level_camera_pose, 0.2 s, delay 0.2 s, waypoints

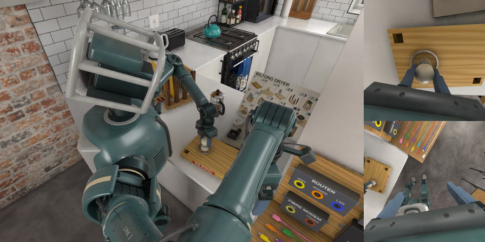R 162 461 296, 0 100 0, 4 0 -100, 110. L 118 818 789, 0 100 0, 60 -1 -80, 41. Base. Camera 899, 0 65 76, 100 0 0
R541615324500600500504500400110 L529705447500600500560499420041 B500500500

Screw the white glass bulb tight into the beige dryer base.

L529704447500600500560499420064
